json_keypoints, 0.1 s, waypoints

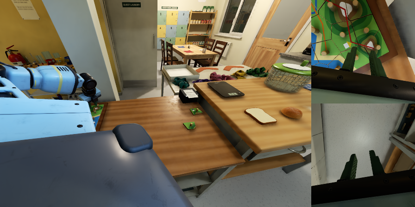R 385 -366 241, 0 0 -100, 0 100 0, 30. L 124 765 70, -14 32 -94, 90 43 1, 30. Base. Head 56 38. Camera 167 71 514, 45 65 -61, 83 -56 0
{"right": {"points": [384.6, -365.5, 360.7, 384.9, -390.5, 240.7, 384.9, -340.7, 240.6]}, "left": {"points": [140.6, 727.6, 183.2, 147.1, 776.2, 70.8, 101.5, 754.7, 70.2]}, "base": [0.0, 0.0, 0.000], "head": [0.971, 0.661]}

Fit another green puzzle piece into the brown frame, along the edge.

{"right": {"points": [385.0, -364.6, 360.8, 385.1, -389.5, 240.8, 385.1, -339.7, 240.8]}, "left": {"points": [209.5, 662.1, 182.3, 214.4, 710.3, 69.7, 169.3, 687.9, 69.4]}, "base": [-0.2, -0.2, -0.001], "head": [0.955, 0.664]}
